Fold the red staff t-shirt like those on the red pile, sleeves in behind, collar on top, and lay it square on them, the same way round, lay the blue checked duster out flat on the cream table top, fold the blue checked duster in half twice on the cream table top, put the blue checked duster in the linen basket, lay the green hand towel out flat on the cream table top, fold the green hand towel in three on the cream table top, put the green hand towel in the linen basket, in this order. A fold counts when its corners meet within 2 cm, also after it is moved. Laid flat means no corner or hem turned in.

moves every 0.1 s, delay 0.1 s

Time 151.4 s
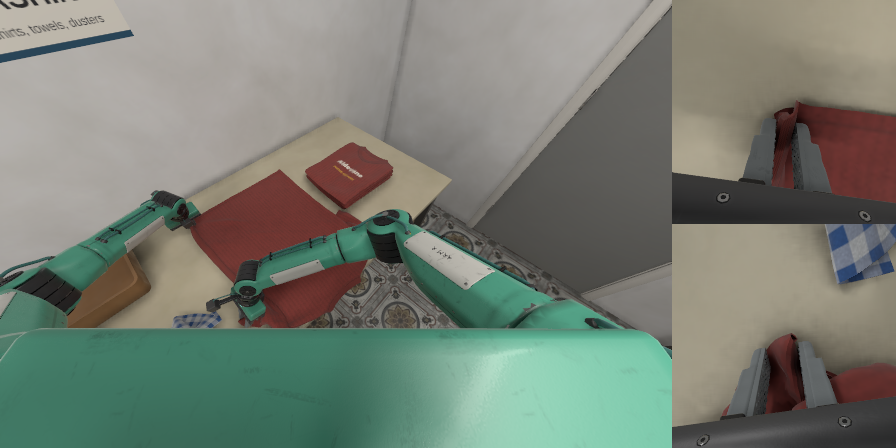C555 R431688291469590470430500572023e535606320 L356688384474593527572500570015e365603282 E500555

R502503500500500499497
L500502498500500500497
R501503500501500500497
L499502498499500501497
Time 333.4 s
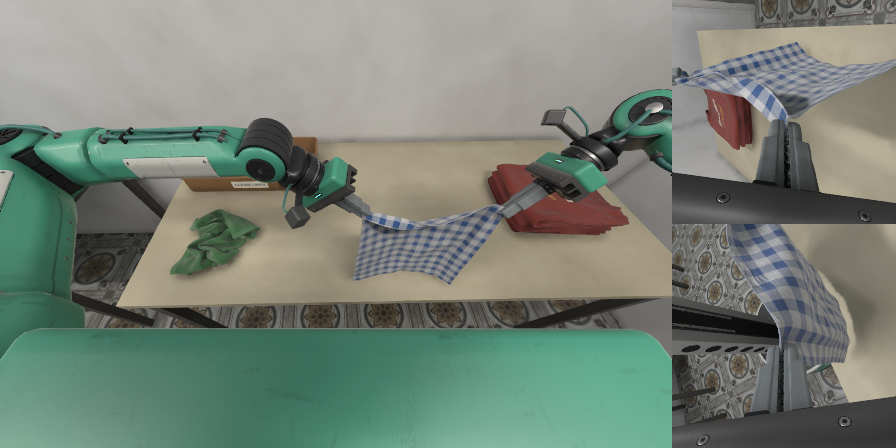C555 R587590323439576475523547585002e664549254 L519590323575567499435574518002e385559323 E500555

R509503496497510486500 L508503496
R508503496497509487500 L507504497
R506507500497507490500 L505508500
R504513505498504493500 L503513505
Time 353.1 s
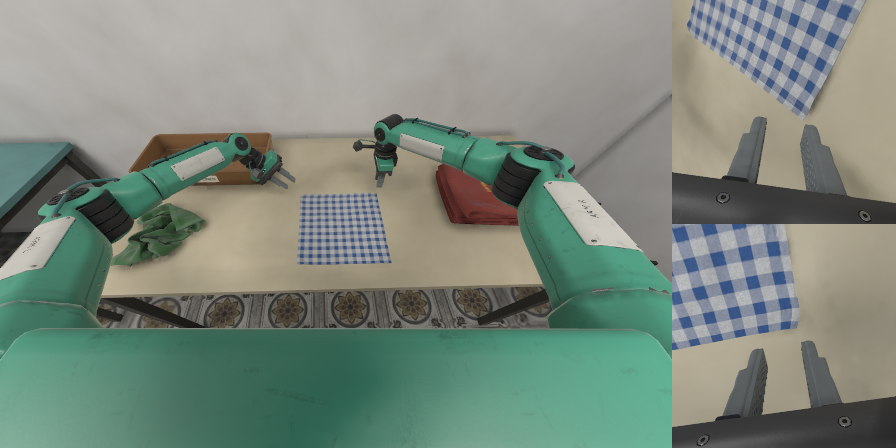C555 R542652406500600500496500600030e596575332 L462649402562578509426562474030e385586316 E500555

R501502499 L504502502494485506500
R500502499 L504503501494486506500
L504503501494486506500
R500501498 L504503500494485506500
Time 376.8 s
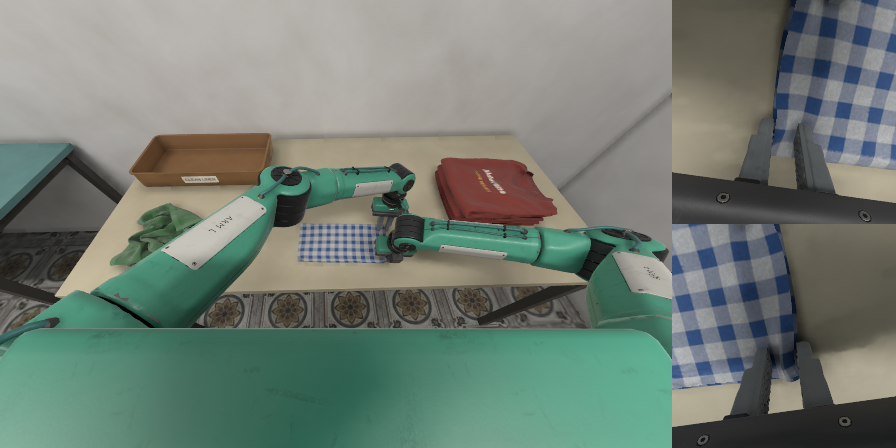C555 R543671338492598517600508499022e634596300 L545670366492598482400492501019e476584328 E500555

R500500499500500500497 L498500499500500500497
hold
R500500499500500500497 L498500499500500500497
hold
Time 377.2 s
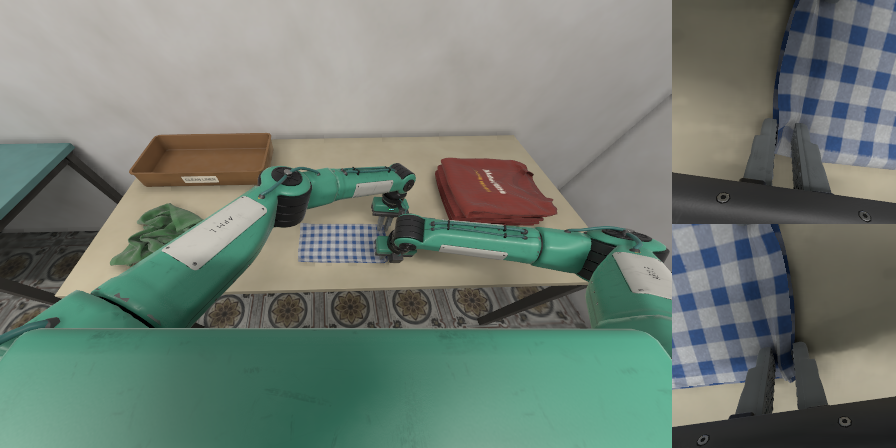C555 R543671338491598517600509499017e634596300 L545670366491598482400491501014e476584328 E500555

R500501499500500500497 L499500499501500500497
R500500499500500500496
R500500499500500499497 L498500499500499500497
R500500500 L499499499
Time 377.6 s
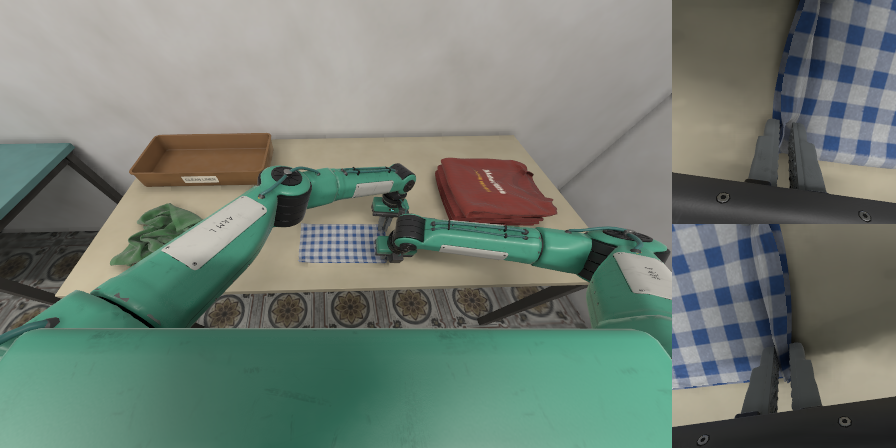C555 R543671338491598517600510499011e634596300 L545670366491598483400491501009e476584328 E500555

R500499499500500500497 L499500500500500500497
R500499499500500500500
hold
hold
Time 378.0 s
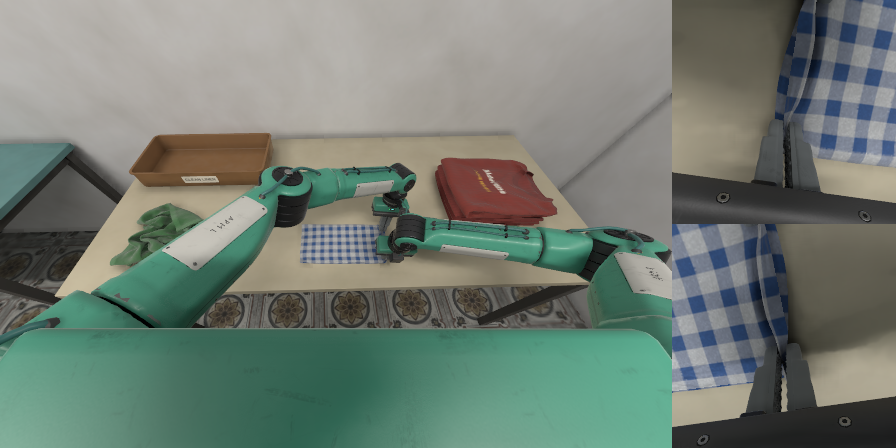C555 R543670339491598517600509499006e634595300 L545670366491598482400491501003e477584328 E500555

hold
R497494499500500499500 L497494500500500499504
R495487499500500498500 L495488500501500498500
R492480499500500497500 L492481500501500497500e481486511
R490475499500500496500 L490475500500500496500e478483512
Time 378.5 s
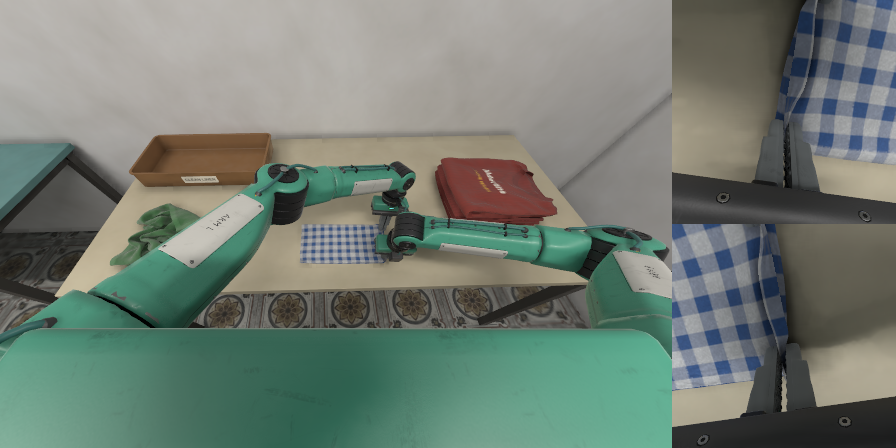C555 R542668338492598517600508499005e633595301 L544668366492598482400492501003e473582330 E500555

R485475498500500496500 L486475500500500495500
R481478499500500495504 L482477500500500495500
R480480499500500495500 L480478500500500495500
R480479499500500495500 L479478500500500495500
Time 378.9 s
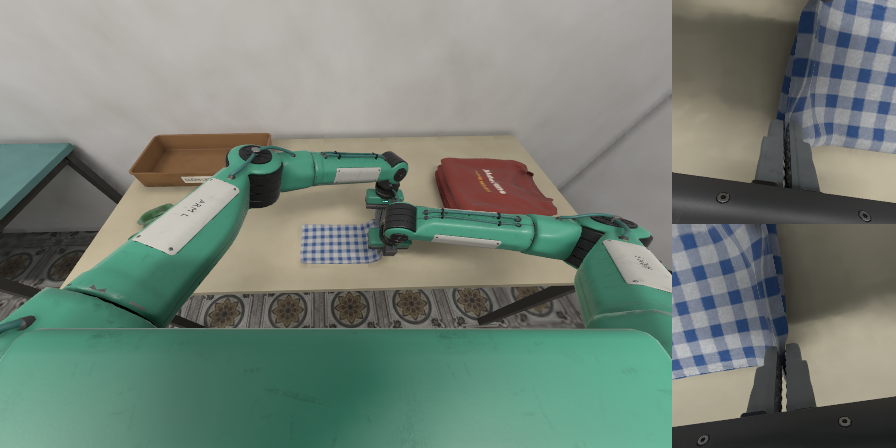C555 R538659338497598518600503499005e628593308 L540660366497598483400497501003e461576335 E500555

R479481499500500494500e474495523 L479480500500499494500
R478484499499500494500e470495524 L477483500500499494500
R476489499499500493500e467498522 L475487500500500493500e463493503
R474492499500500493500e464500521 L474490500500500492500
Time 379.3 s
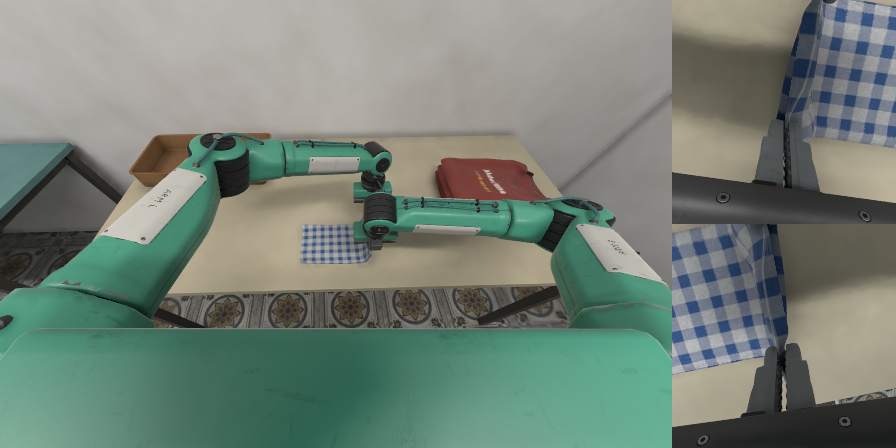C555 R528651338506598517600494500005e617592317 L531651366506598482400506500003e446571338 E500555

R473493499500500493500 L473492500500500492500
R473493499500500493500 L472493500500500493500
R473496499500500492500 L472495500500500493500
R474499498500500492500e459493517 L473498499501500492500
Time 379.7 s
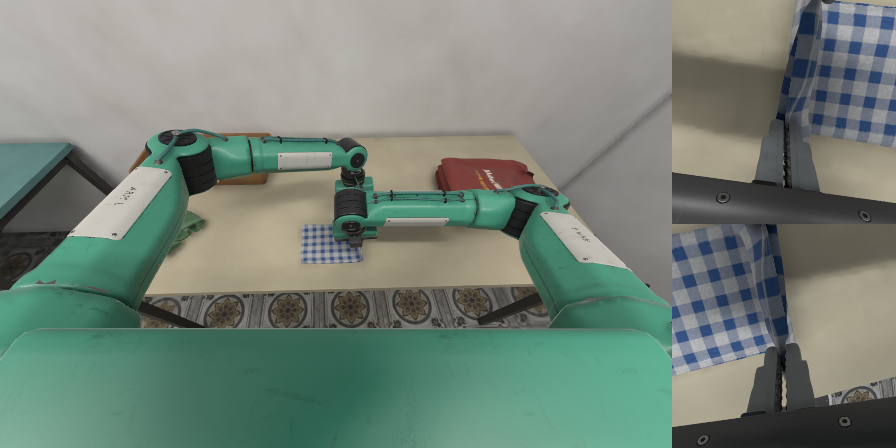C555 R517648338517597517599483500005e601592325 L520648366517597482401517500003e429570337 E500555

R474502499500500492500e458484518 L474501499501500491500
R474504500500500492500e457483516 L474503500500500491500
R474505499500500492500e456483514 L473505500500500491500
R475506499500500492500e456483511 L474507500500500491500
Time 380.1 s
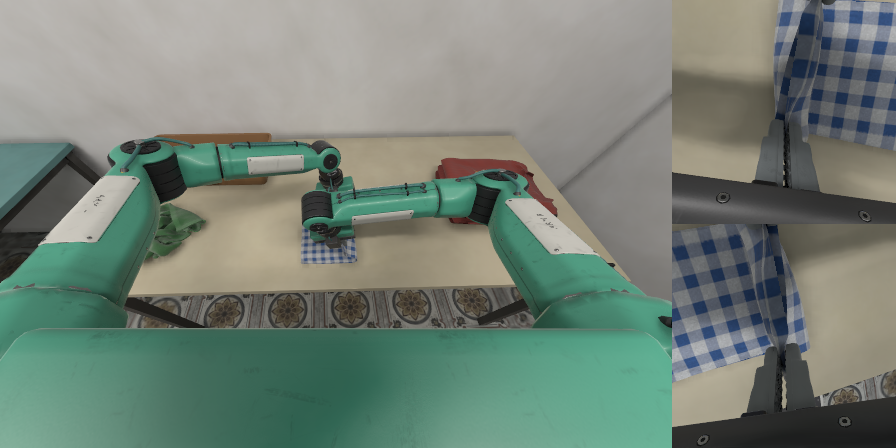C555 R506649339529594517596471500005e583587333 L509649366528594482404529500003e413574334 E500555

R477509499500500492500e456484508 L477509500500500491500
R479512499500500492500e457486505 L479512499500500492500
R482514499500500492500e459490502 L481514499501500492500
R484513499500500493500e464499498 L484514499501500492504
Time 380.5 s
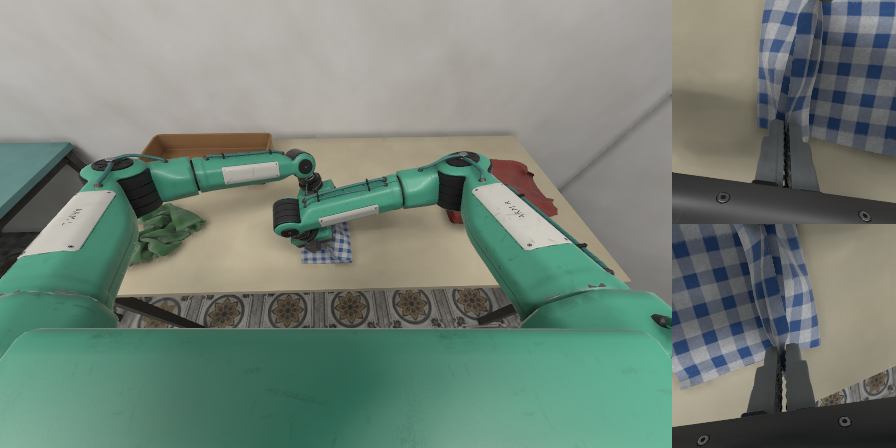C555 R496653338540590517591459500005e564580336 L499653366540590482409541500003e401579327 E500555

R488510499500500494500e473505496 L488511499500500494500
R492507499500500496500e481506496 L492508499500500496500
R496504499500500498500 L496504499
hold
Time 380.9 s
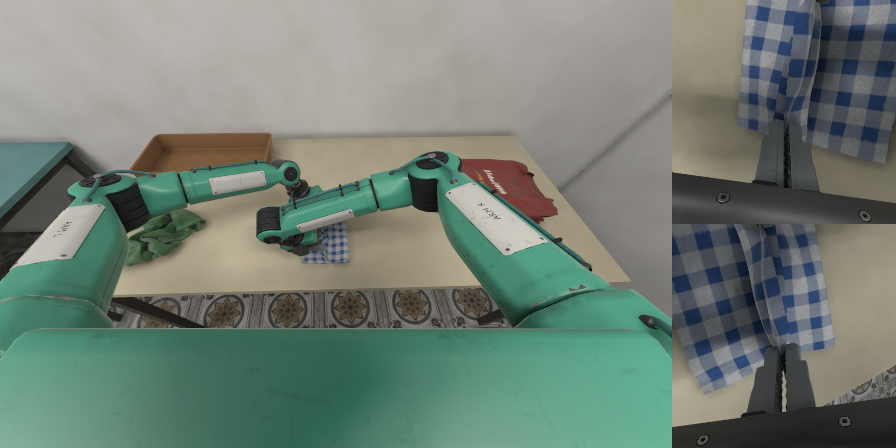C555 R491658339549586517587451500005e552580335 L493658366549586482413549501003e395584323 E500555

hold
hold
R501499499
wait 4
R502499499 L502498500
hold
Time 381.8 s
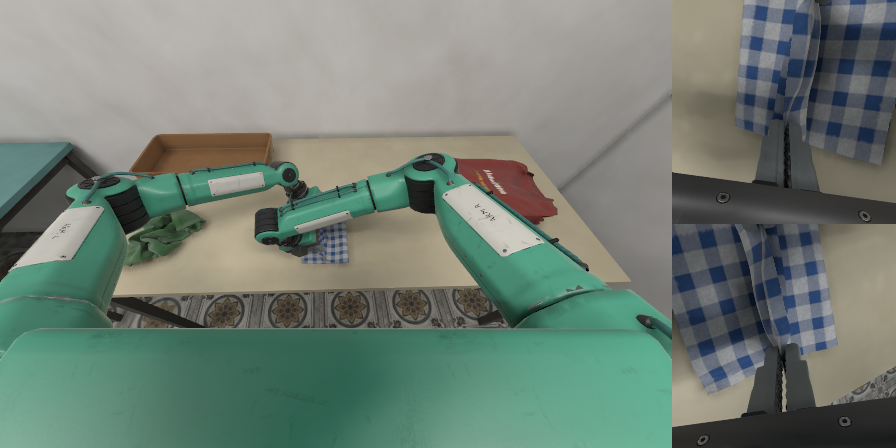C555 R490659339549585517587450500005e551581335 L492659366549585482413550501003e394585322 E500555

R502500499 L502499499
hold
hold
hold
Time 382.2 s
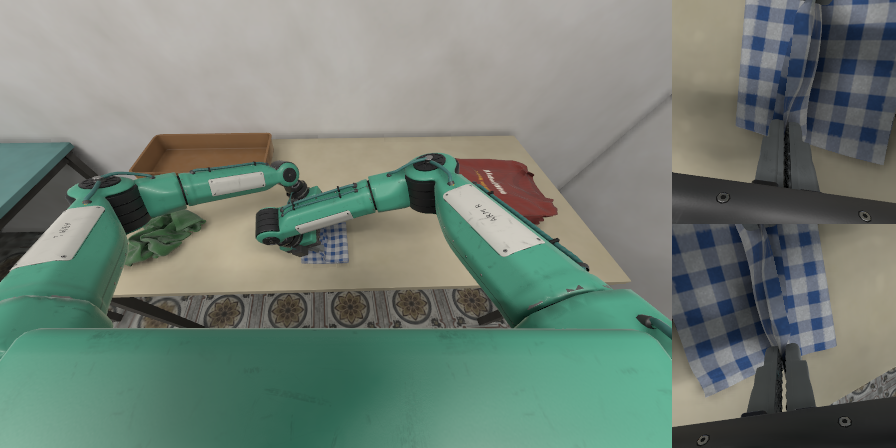C555 R490659339549585517587450500005e552581335 L493659366549585482413550501003e394584322 E500555

R498499499 L497499499500500499500
R496499498500500499500 L493500499
R493500498 L489500499500500499500
R491501498500500499500 L486500499500500499500
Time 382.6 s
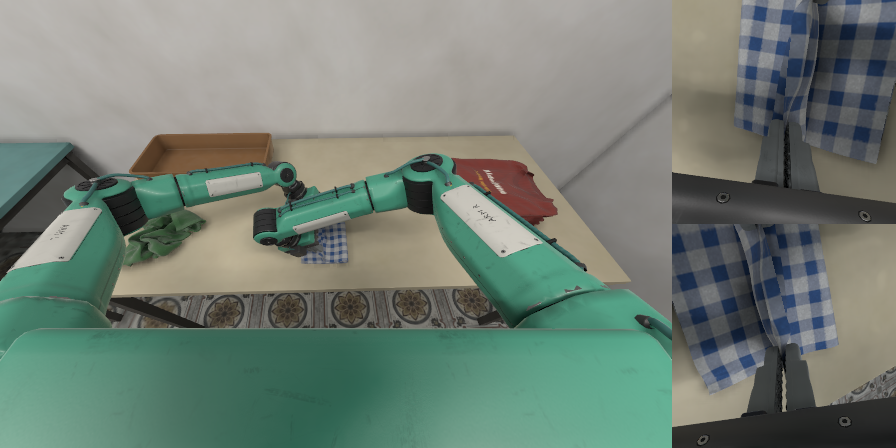C555 R489659338550585517586449500005e550581335 L491659366550585482414551500003e393585322 E500555

R490500498500500498500 L484500499500500499500e490499494
R491500498 L485501499500500499500e491500494
R492503498 L487503500500500499500e493502494
R493506498500500499500 L490506499500500499500e495504495
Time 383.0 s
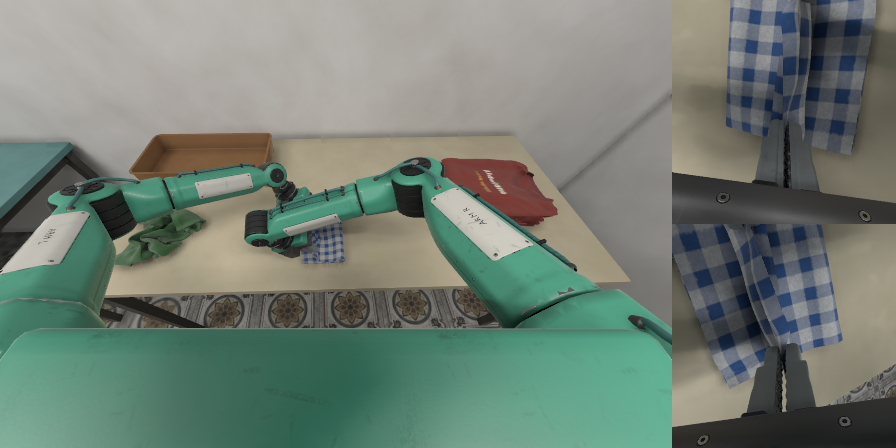C555 R485660338552584517585448500005e545582333 L484660366551584482415552500003e389585319 E500555

R496509499 L493510499
R497512499 L496512499
R498510499 L499510500
R499507499 L499506500
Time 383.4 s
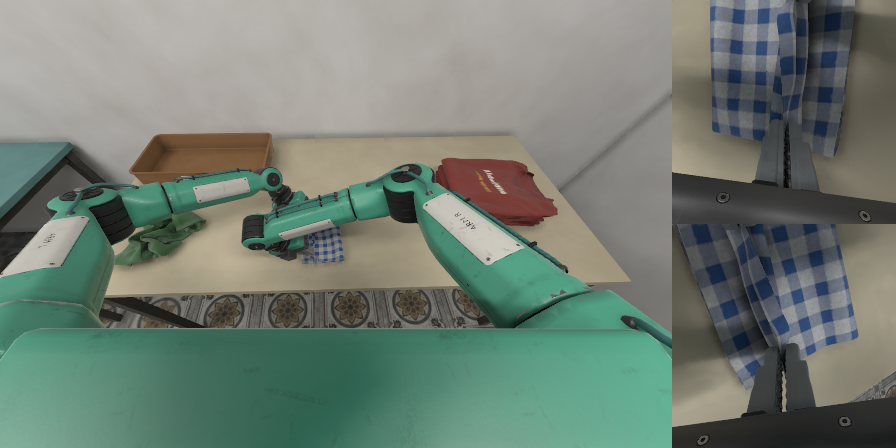C555 R482664338552583517585447500005e542585332 L481664366552583482415553500003e387587317 E500555

L500503499
L500501499
hold
hold
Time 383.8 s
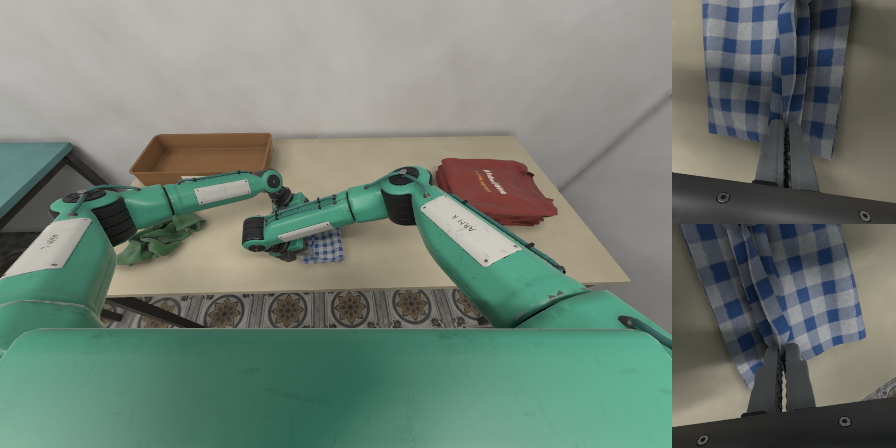C555 R482666338552584517585447500005e541586331 L481666366552583482415553500003e387588317 E500555

hold
R498499497500501499500 L497499499501500499500
R494499496500501498500 L494499498501500498500
R492499496500500498500 L493499498500499498500
R493498496500500498500 L494498499500499498500
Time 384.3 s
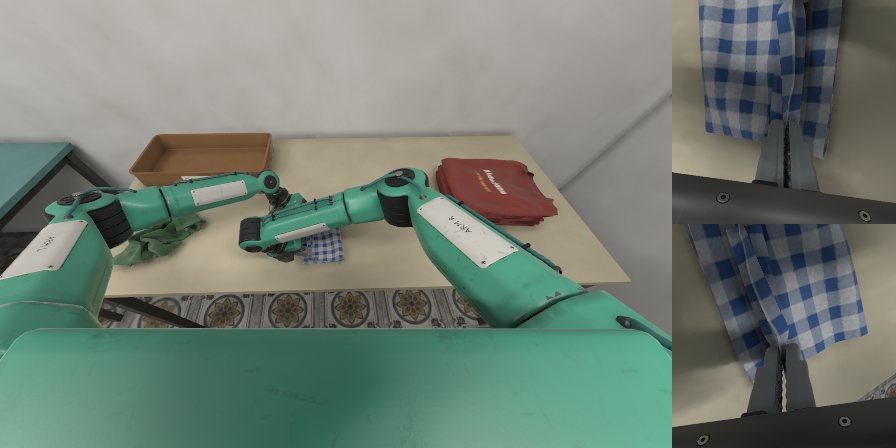C555 R480666337554583517584446499005e539586330 L479666366553583482416554501003e386588315 E500555

R497498498
R499499498 L500498500
hold
hold
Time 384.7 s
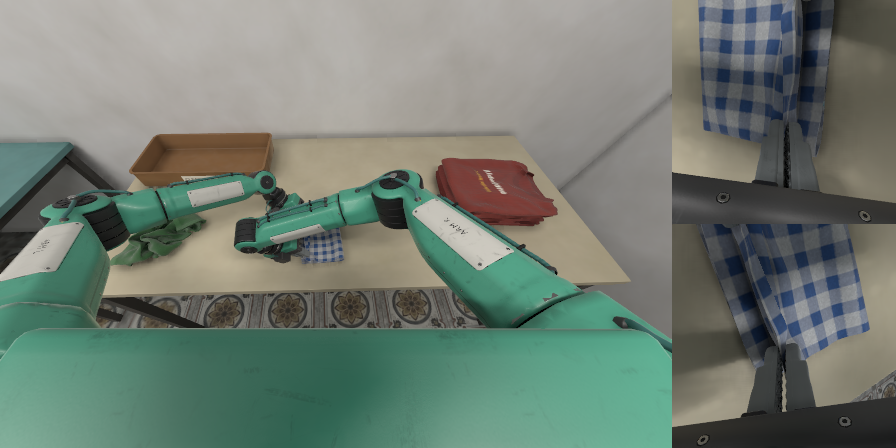C555 R478666337555582517583444499005e536587329 L477666365555582482417556500003e384589314 E500555

R501497499500500500521 L501497500501500500523
R501496499 L501496500
hold
R501498499
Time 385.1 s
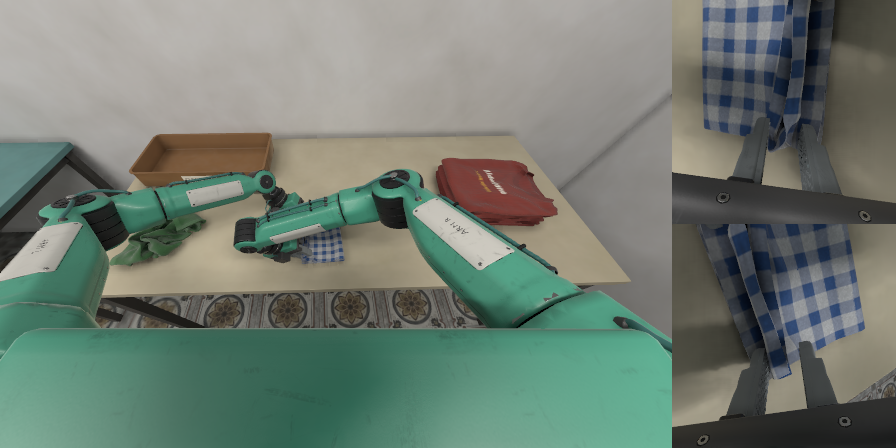C555 R479665337555582517583444499026e536587329 L477665366555582483417556500026e384588314 E500555

hold
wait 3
R501500499500500504500 L501499499500500504500
R502501498500500508500 L502500500500500508500
R503501498500500512500e522497507 L503500500500500512500e514487515
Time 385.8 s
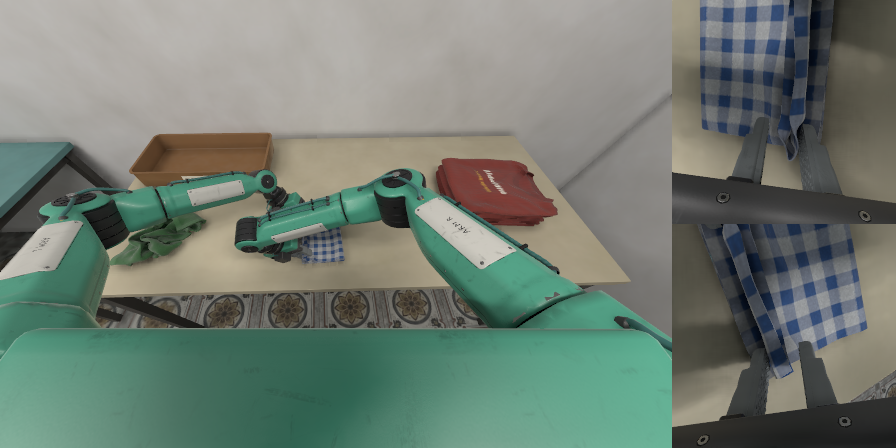C555 R479665337552584517585448499026e538586330 L478665366552584483415553500026e385588315 E500555

R503502498501500515500 L502501500500500515500
R502502498501500517500 L501500501500500517500
R502502497500499517500 L501501500500500517500
R501502498500499517500 L501501500500500517500
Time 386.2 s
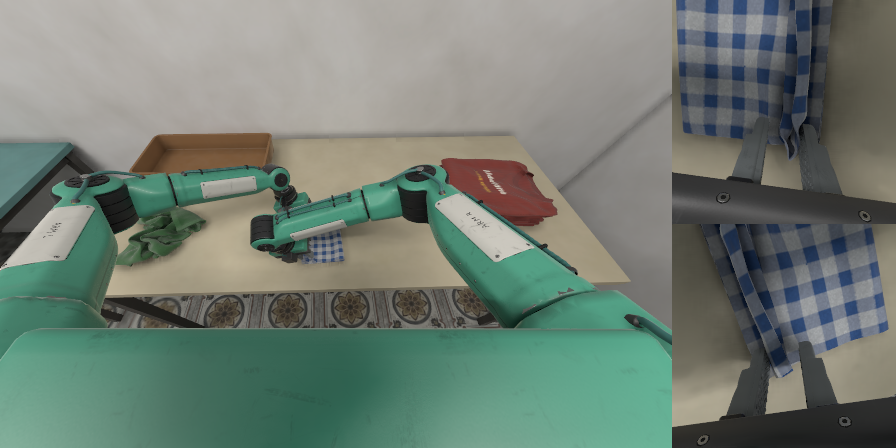C555 R479666336532593517595468499026e549586333 L478666366532593482405532500026e391582321 E500555

R501503499500500517500 L500502499500500517500
R500504499500500517500 L500502499500500517500e528489517
R500503499500500515500 L500502499500500516500
R495502499500500511500e515504499 L495501499501500511500
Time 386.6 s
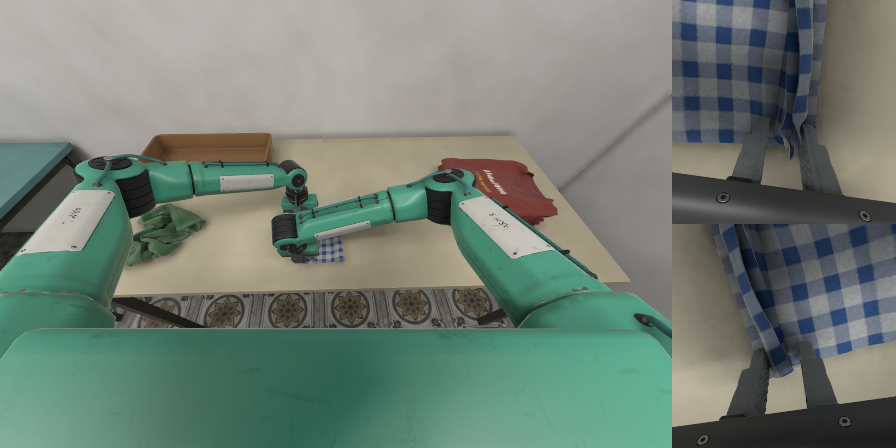C555 R479668336508598517600492500026e563589333 L477667366508598482400508500026e400577328 E500555

R490501499500500506500 L489500499501500506500
R485501499 L485500499
R483501499 L484501499
R484501500 L484501499
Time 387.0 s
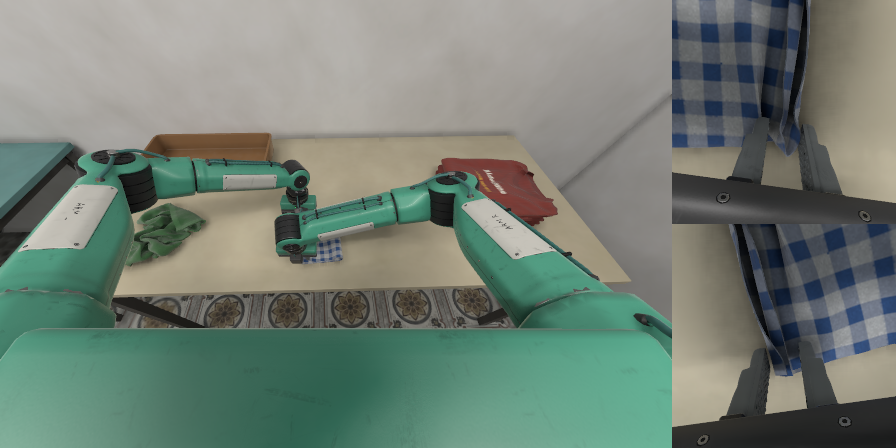C555 R474668336500599517600500499026e565590333 L473668366500599483400500500026e402575329 E500555

R484500500 L485500499
R485500499 L486500499
R485499499 L486499499
R487495499 L488495499
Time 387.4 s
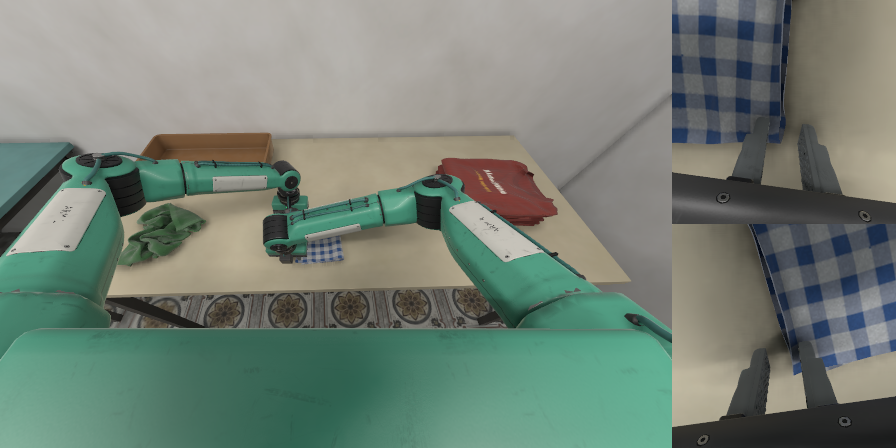C555 R467669336500599517600500499026e558592332 L466668366500599483400500500026e397575327 E500555

R491490499 L491491499e495493499
R495486499 L494487499
R497484499e496490503 L497484499
R497484500 L497485499
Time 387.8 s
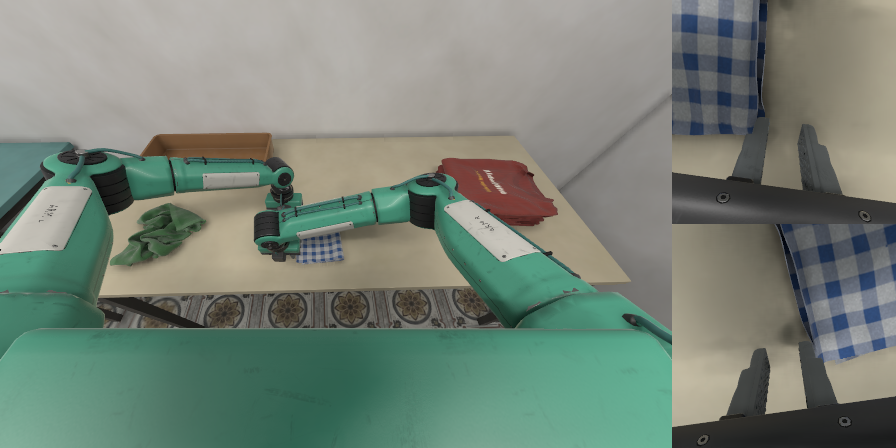C555 R463665336500599517600500499026e554591332 L462664366500599483400500500026e394572325 E500555

R497485499 L497486499
R498488499 L498489499
R499491499 L499491499
R500495499 L500495499
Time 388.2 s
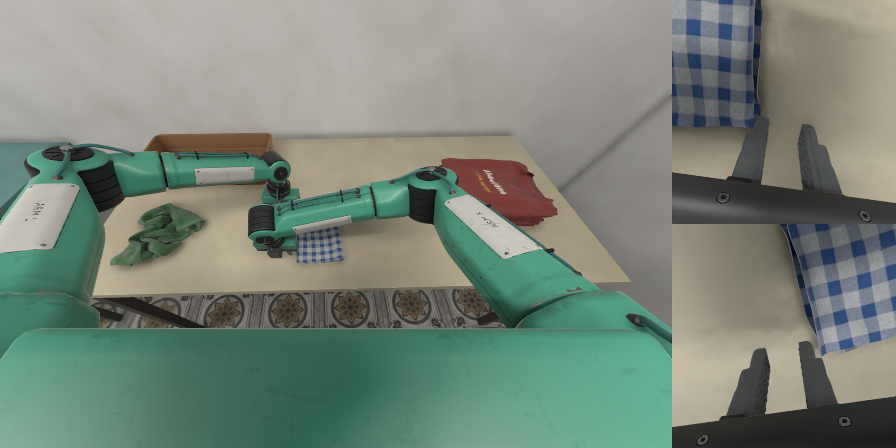C555 R462659336500599517600500499026e553588333 L461660366500599483400500500026e391569325 E500555

hold
hold
R505498501500497500540
R509497502499492500540
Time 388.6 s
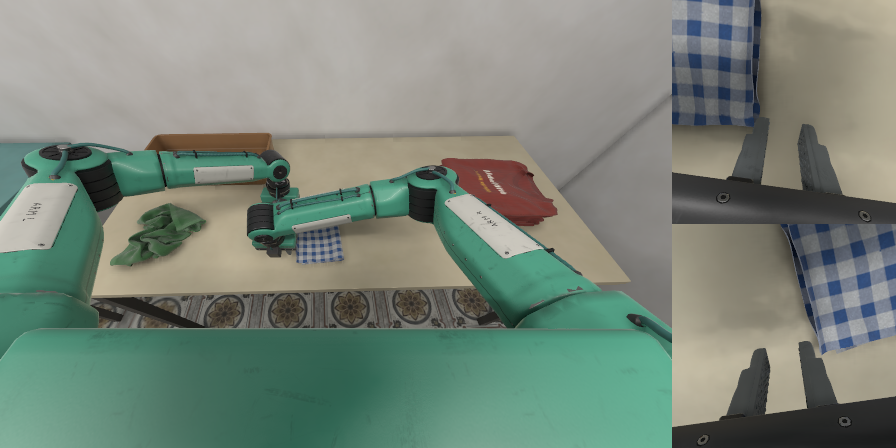C555 R461659336500599517600500500026e553587333 L461659366500599483400500500026e391569325 E500555

R513496503498488499540
R516496503497486499532
R517496503497485499500
R517495504497484498500
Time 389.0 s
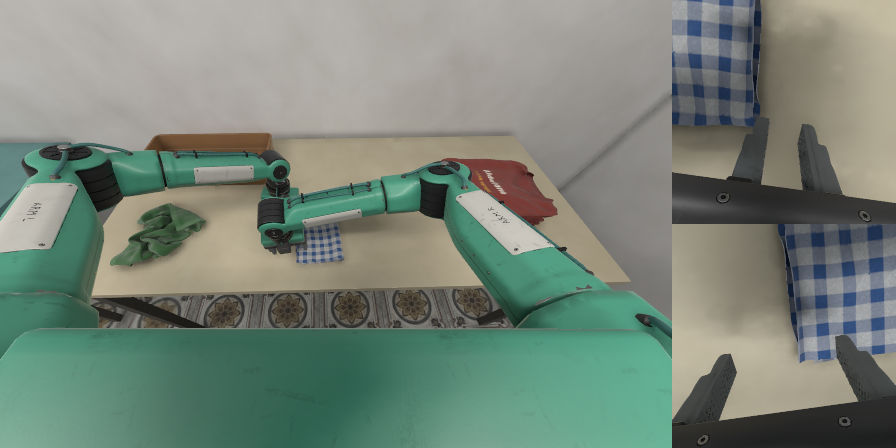C555 R467658338498599514598499518085e559585334 L461659366500599483400500500026e391569325 E500555

R517495504497484498500e515489504
R517495503497484499500
R517495504497484499500
R517495504497484498500
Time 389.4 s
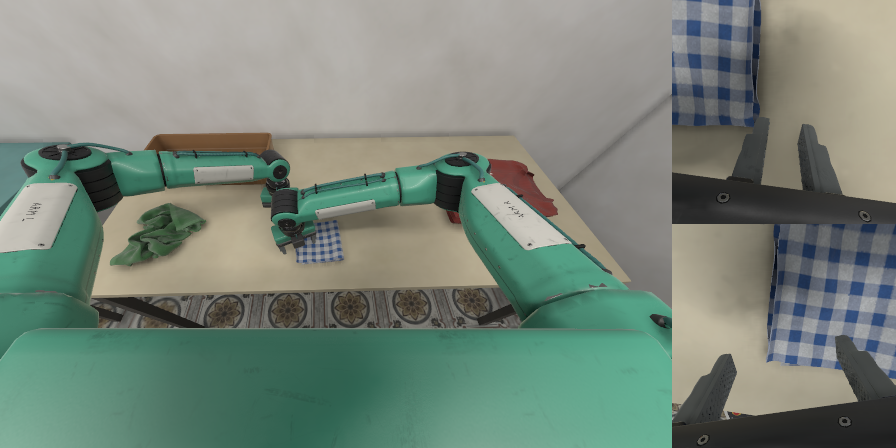C555 R474656340498600509591498542085e566581336 L460659366500599483400500500026e391569324 E500555

R517495503497485498500
R517495503497485499500
R517495504497484499500
R518495504497484498500
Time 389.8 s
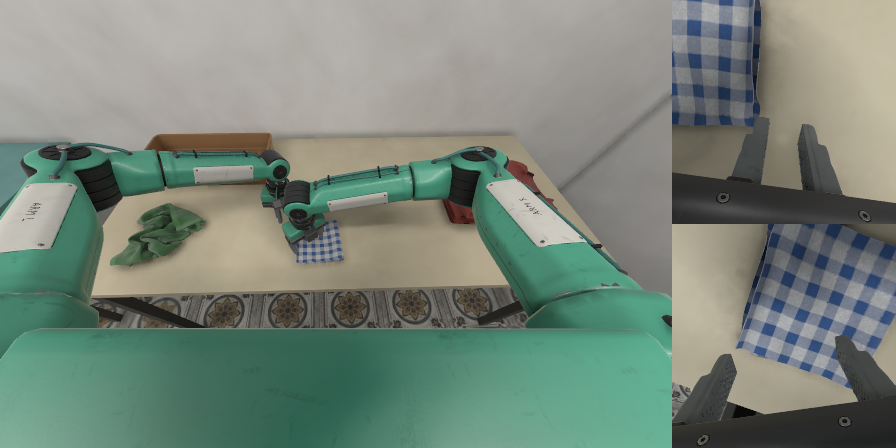C555 R481654342498600504579499562085e572578336 L460659366500599483400500500026e391569324 E500555

R517496504497484498500
R517497504497485499500
R515500505499484499500e511494500
R514502506500484500500e509494500
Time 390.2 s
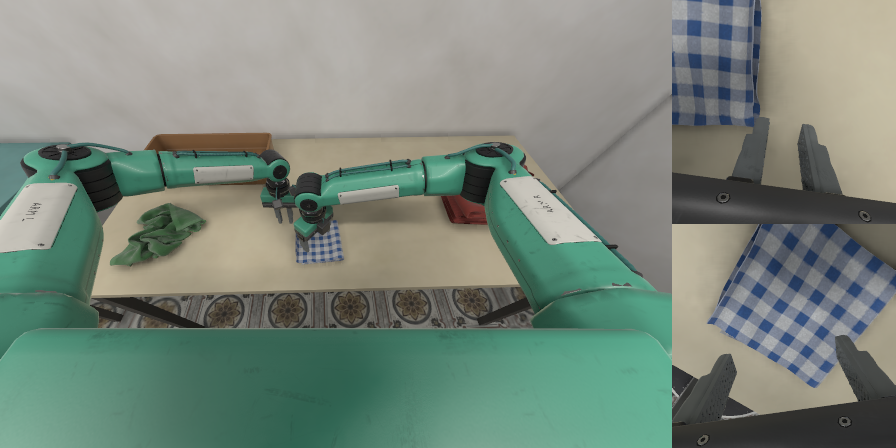C555 R488653344500600500562500579085e578576336 L460659366500599483400500500026e391569324 E500555

R514503506500484500500
R514504506500484500500
R514504506500484500500
R513504507500484500500
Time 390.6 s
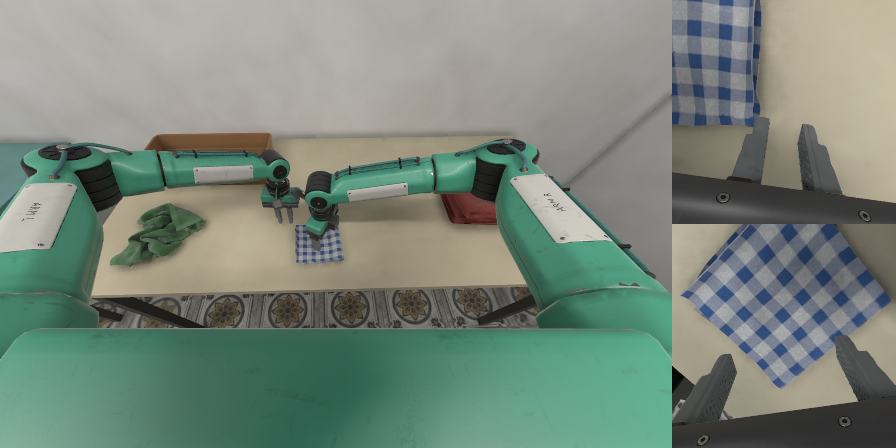C555 R494655347500600500540500591085e583574336 L460659366500599483400500500026e391569324 E500555

R513503506500484500500
R514503506500484500500
R514504506500484500500
R513504506500484499500
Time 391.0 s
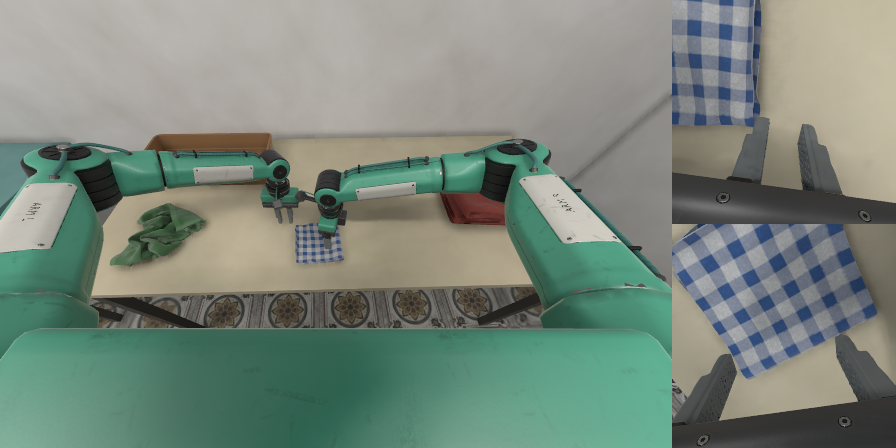C555 R498656350499600500520500598085e587573335 L460659366500599483400500500026e391569324 E500555

R513503506500485499500
R511502505501487500500e507496499
R509502504501490500500
R507501503500492500500
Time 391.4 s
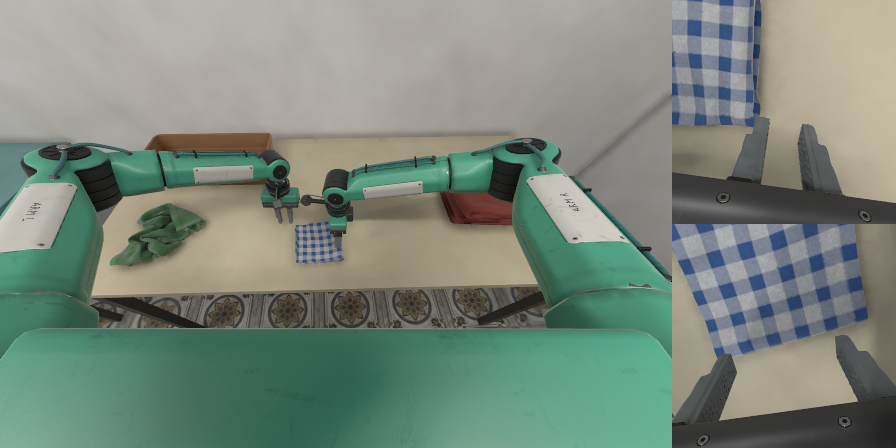C555 R504658353500600500496500600085e590572335 L460659366500599483400500500026e391569324 E500555

hold
R502499500500499500500
hold
hold
R500502499
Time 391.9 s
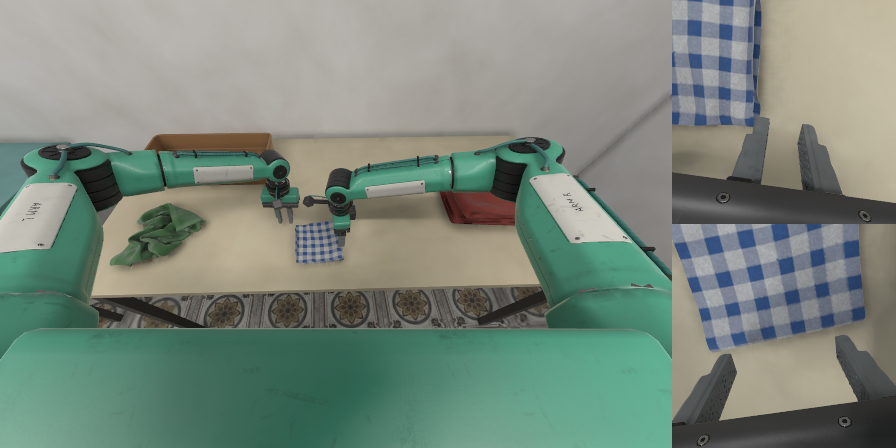C555 R505659354500600500490500600085e592572335 L460659366500599483400500500026e391569324 E500555

R499506499
R498509499
R498511499
R497512499
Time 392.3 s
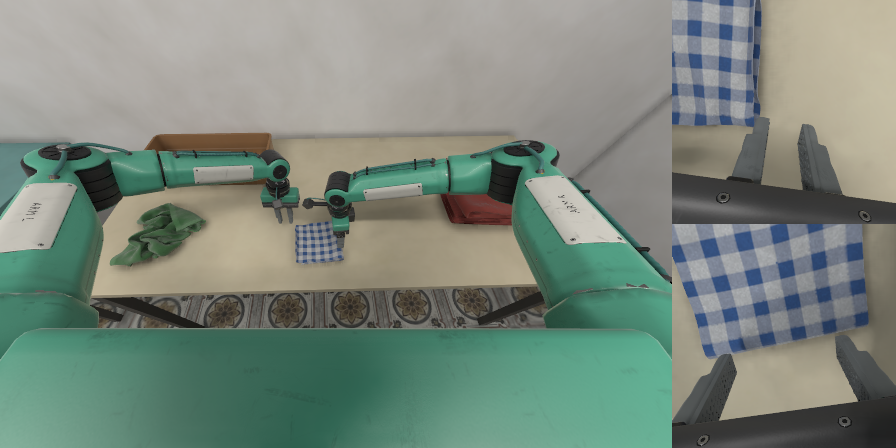C555 R505662354500600500490500600085e591573335 L460659366500599483400500500026e391569324 E500555

R497512499
R498511499
R500511499
R505508499
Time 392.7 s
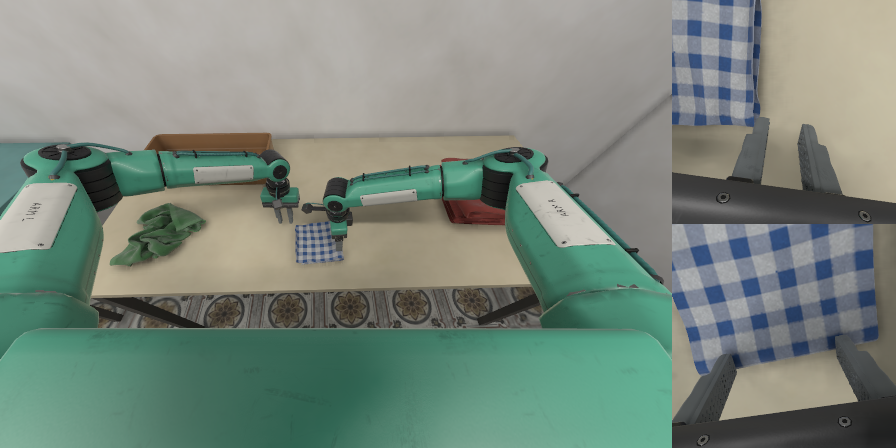C555 R504667354500600500490500600085e589577334 L460659366500599483400500500026e391569324 E500555

R509504500
R510501500
R507500499
R504500499
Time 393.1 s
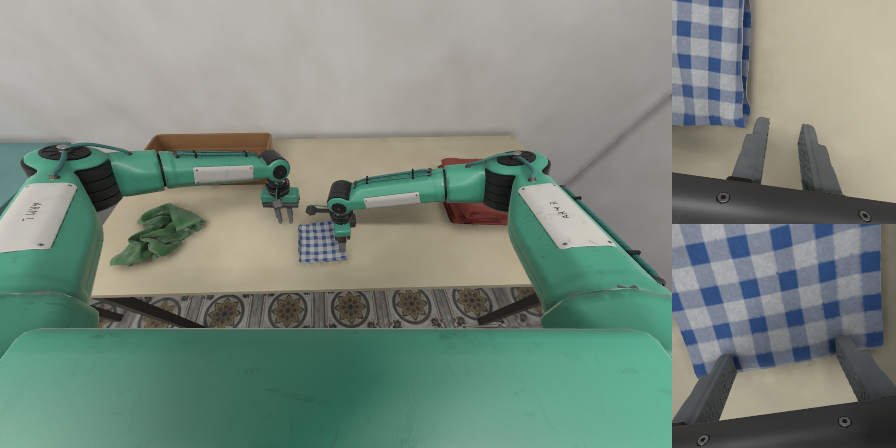C555 R507669354500600500490500600085e590578334 L460659366500599483400500500026e391569324 E500555

hold
hold
hold
L501499498500497500529
L502499497500492500500
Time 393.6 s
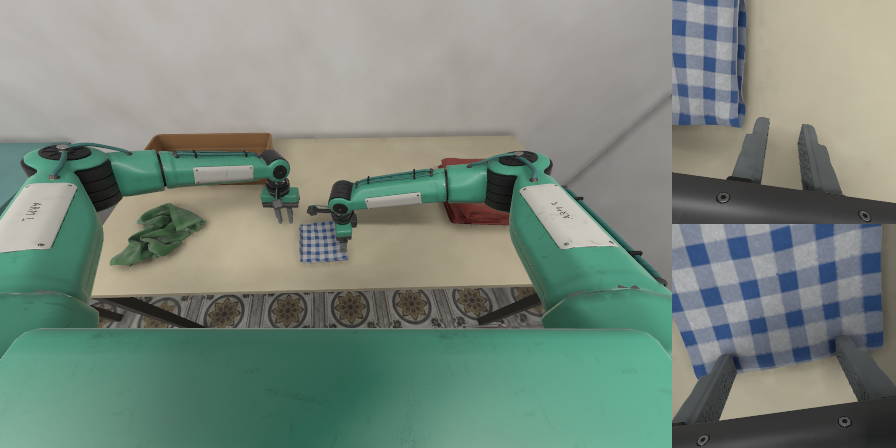C555 R507669354500600500490500600085e591578333 L460659366500599483400500500026e391569324 E500555

L502499495500488501500
L502500493501485501500
L502500493501483500500
L502500493501483500500e497501498
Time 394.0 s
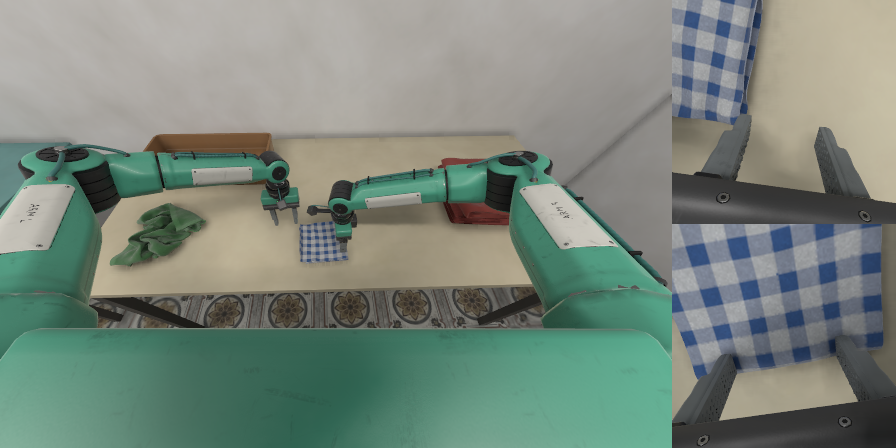C555 R507669354500600500490500600085e591578333 L461659365502599484401499484055e389569324 E500555

L502500494501484500500e498499499
L502500494501484500500
L502500494501483500500
L502500493501483501500
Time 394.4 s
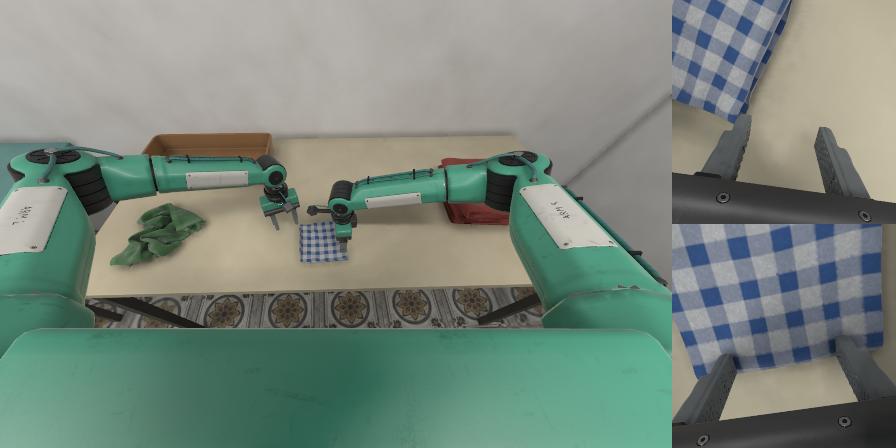C555 R507669354500600500490500600085e591578333 L462659362506599486408500460055e387569322 E500555

L502500493501484501500
L502500494500484500500
L502500494500484500500
L502500494501484500500e497499498
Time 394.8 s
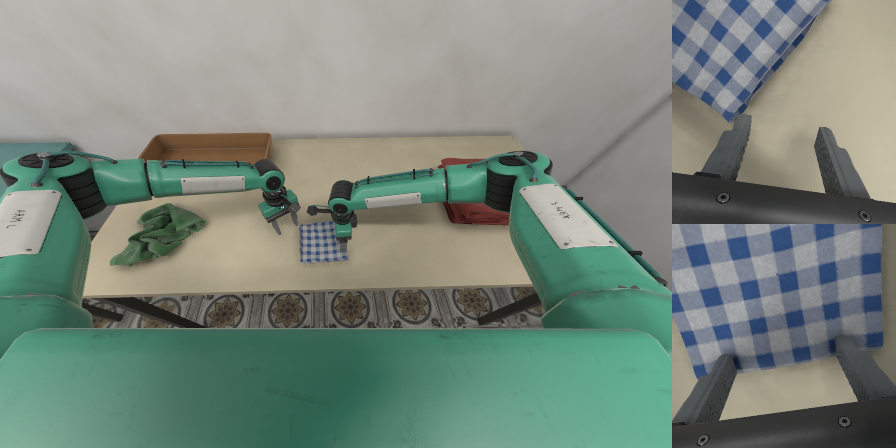C555 R507669354500600500490500600085e591578333 L462660360509599488421500438055e384570320 E500555

L503501494501483500500
L504502494500483499500
L504503493499484499500
L504503494500484499500
